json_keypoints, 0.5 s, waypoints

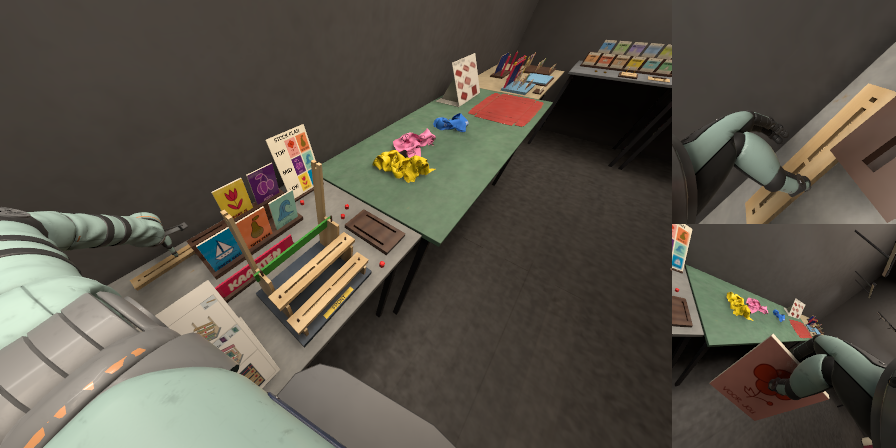R 450 -328 500, 16 5 -99, 95 25 17, 3, tips 14 31 105, 21 46 106, 6 47 106. L 229 768 56, 0 0 -100, -21 -98 0, 58, tips 12 -4 104, 20 -75 106, 5 -75 105. Base. Head 28 44. Camera 87 39 661, 60 34 -73, 47 -88 -2
{"right": {"points": [430.8, -333.5, 618.1, 439.5, -330.8, 497.9, 461.3, -325.0, 501.8], "thumb": [13.6, 30.9, 104.7], "index": [20.7, 46.0, 106.0], "middle": [5.9, 46.8, 105.6]}, "left": {"points": [228.5, 767.9, 176.2, 220.5, 729.4, 56.2, 237.4, 806.0, 56.1], "thumb": [12.5, -3.8, 104.2], "index": [19.8, -74.9, 105.5], "middle": [5.4, -74.8, 105.2]}, "base": [0.0, 0.0, 0.000], "head": [0.489, 0.772]}

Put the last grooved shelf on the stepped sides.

{"right": {"points": [430.9, -333.4, 618.3, 440.9, -330.2, 498.3, 460.0, -325.1, 501.7], "thumb": [14.6, 35.3, 103.5], "index": [20.0, 43.5, 105.2], "middle": [5.7, 44.9, 104.8]}, "left": {"points": [228.7, 767.8, 132.1, 220.7, 729.3, 12.1, 237.5, 805.8, 12.0], "thumb": [12.6, -3.9, 105.0], "index": [19.8, -74.7, 105.1], "middle": [5.4, -75.0, 105.2]}, "head": [0.487, 0.772]}
